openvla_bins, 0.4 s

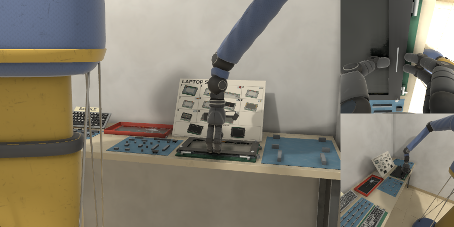R 181 149 1588, -1 99 13, -28 12 -95, 32, tips 0 -28 158, 15 26 160, -15 26 160. Base. Camera 442, 0 -98 -18

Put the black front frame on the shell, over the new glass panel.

128 128 128 127 128 129 49 128 126 128 128 130 129 128 130 128 128 128 128
